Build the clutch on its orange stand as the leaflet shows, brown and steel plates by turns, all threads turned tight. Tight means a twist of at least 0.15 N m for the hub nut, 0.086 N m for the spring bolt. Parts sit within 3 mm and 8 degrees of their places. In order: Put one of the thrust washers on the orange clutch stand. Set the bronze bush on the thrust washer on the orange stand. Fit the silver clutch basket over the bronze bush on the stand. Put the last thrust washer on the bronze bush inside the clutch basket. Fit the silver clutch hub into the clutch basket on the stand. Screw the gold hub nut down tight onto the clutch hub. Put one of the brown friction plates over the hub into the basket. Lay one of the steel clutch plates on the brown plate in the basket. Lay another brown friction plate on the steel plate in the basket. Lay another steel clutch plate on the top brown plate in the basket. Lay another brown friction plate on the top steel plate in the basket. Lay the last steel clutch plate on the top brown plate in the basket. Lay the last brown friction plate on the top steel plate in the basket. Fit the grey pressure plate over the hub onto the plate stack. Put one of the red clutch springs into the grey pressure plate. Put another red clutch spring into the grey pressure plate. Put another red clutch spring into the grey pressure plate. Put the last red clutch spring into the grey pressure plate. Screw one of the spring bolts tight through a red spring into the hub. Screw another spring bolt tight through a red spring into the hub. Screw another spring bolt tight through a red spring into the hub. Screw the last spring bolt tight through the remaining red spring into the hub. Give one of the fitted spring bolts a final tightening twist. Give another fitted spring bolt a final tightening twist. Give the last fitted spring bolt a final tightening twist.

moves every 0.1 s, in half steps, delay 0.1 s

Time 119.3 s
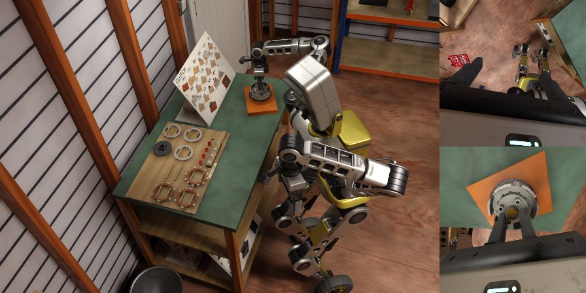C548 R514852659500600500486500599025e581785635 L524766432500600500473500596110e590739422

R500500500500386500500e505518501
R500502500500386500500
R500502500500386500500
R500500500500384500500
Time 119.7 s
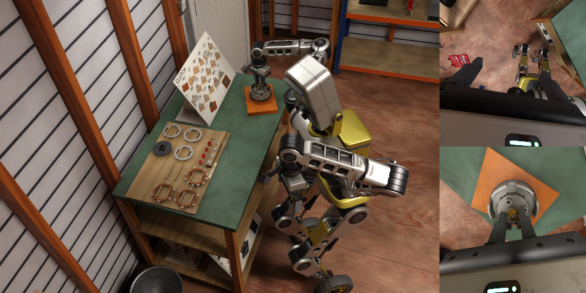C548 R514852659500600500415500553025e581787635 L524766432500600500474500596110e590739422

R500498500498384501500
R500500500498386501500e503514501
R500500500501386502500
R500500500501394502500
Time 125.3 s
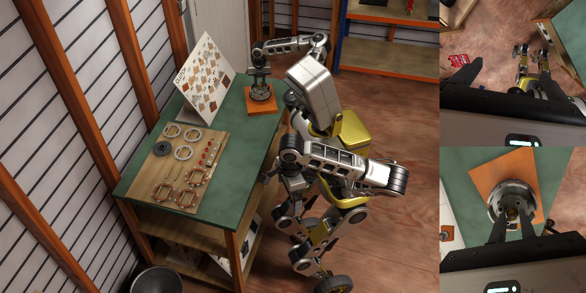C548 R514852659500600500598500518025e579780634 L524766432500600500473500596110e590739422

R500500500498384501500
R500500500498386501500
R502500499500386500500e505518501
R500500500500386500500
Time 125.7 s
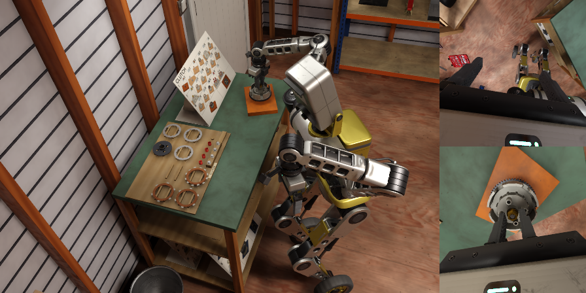C548 R514852659500600500549500587025e580783635 L524766432500600500473500596110e590739422

R500500500500386500500
R500500500500386500500
R500500500498386501500
R500500500498384501500e504518502
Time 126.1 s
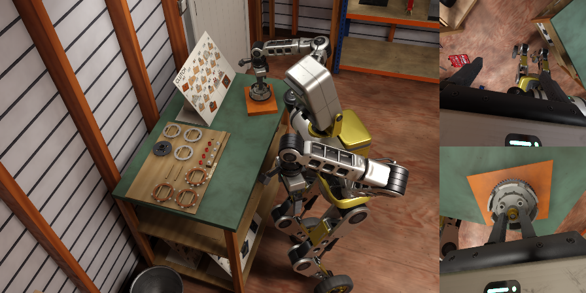C548 R514852659500600500465500594025e581785635 L524766432500600500474500596110e590739422

R500502500500384500500
R500502500500386500500
R500500500500386500500
R500498500498386501500e504514500
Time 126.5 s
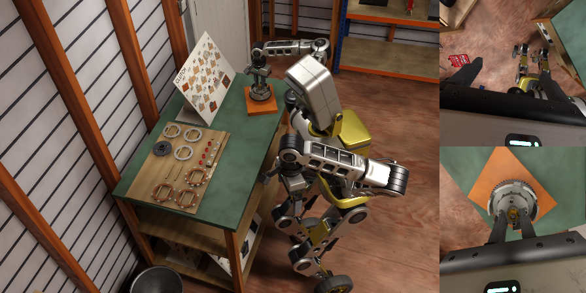C548 R514852659500600500406500533025e581788635 L524766432500600500474500596110e590739421

R500500500498386501500
R500500500499386503500
R500500500501392502500
R500500500500434500500
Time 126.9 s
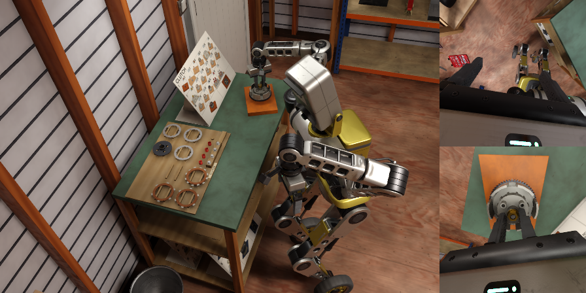C548 R514852659500600500413500451025e582790635 L524766432500600500473500596110e590739422

R500500500500478500500
hold
R500500500500500500500
R500500500500500500475
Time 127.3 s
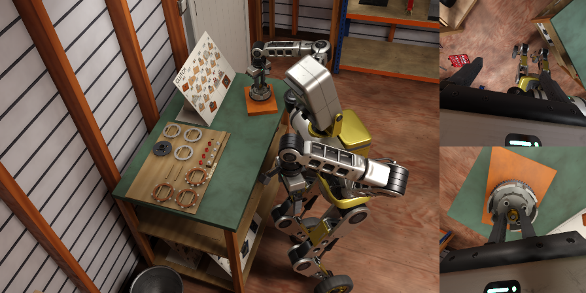C548 R514852659500600500418500443025e582790635 L524766432500600500474500596110e590739422

hold
hold
hold
R500500500500508500500
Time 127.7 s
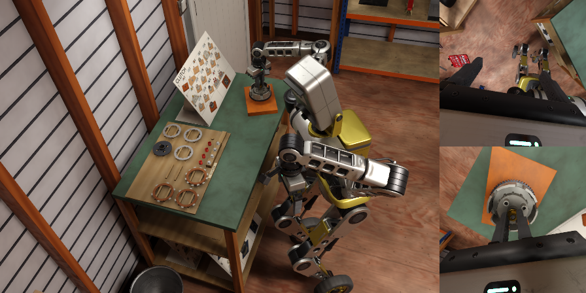C548 R514852659500600500418500443016e582790635 L524766432500600500473500596110e590739422

R500500500500548500500e498502501
R500500500500592500500
R500500500502612499500
R501500502501614497500e500494500
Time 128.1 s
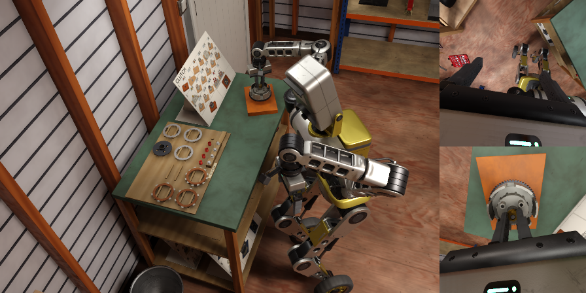C548 R513852659500600500400500497016e581789635 L524766432500600500473500596110e590739422

R501500502499614498500
R503500501500616500500
R503500501502616499500
R503500501501614497500e497490499
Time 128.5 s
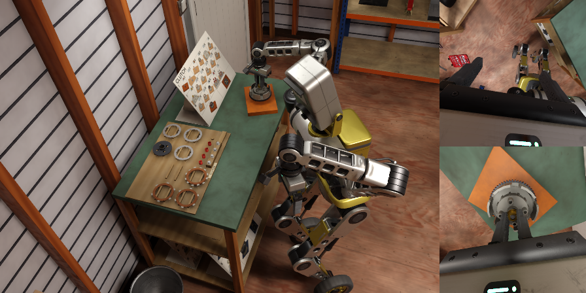C548 R513852659499600500433499575016e581787635 L524766432500600500473500596110e590739421

R503500501499614498500
R503500501499614498500
R503500501501616497500
R503500501501616497500e496488500
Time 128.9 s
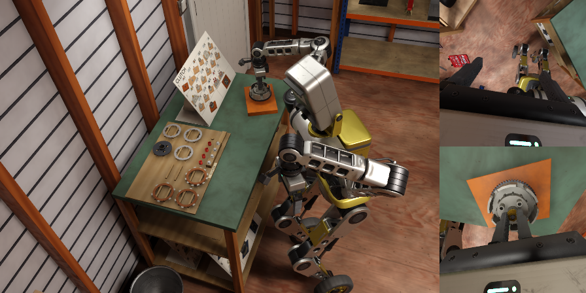C548 R513852659499600500514500599016e580784635 L524766432500600500473500596110e590739422

R503500501499614498500
R502500499499614498500
R502500499499616498500
R502500499499616498500e495486499
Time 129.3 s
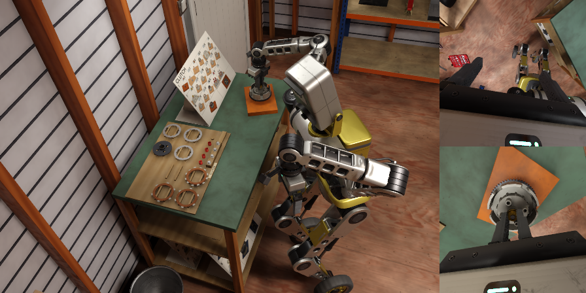C548 R513852659500600500585500553016e579781634 L524766432500600500474500596110e590739422

R502500499501614497500
R502500499502614499500
R502500499500614500500e496486498
R502500499500614500500
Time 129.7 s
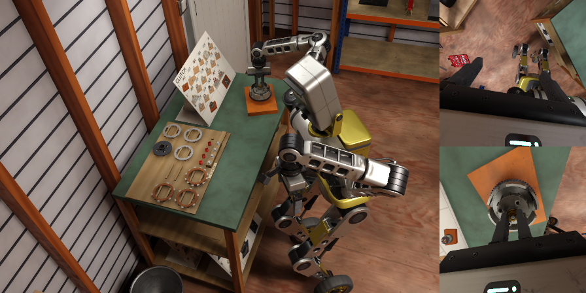C548 R513852659500600500595500469016e578778634 L524766432500600500474500596110e590739422

R502500499500616500500
R502500499499616498500
R500500500499614498500e489480497
R500500500500606500500
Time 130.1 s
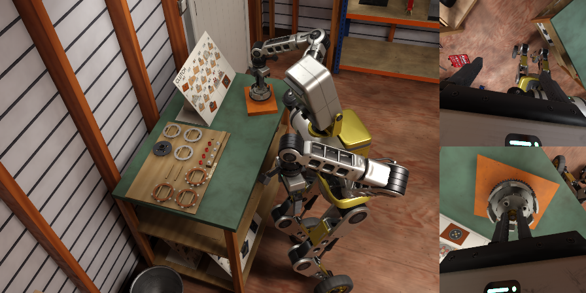C548 R514853659500600500537500407016e577773633 L524766432500600500473500596110e590739422

R500498500500566500500
hold
R500498500500504500500
hold
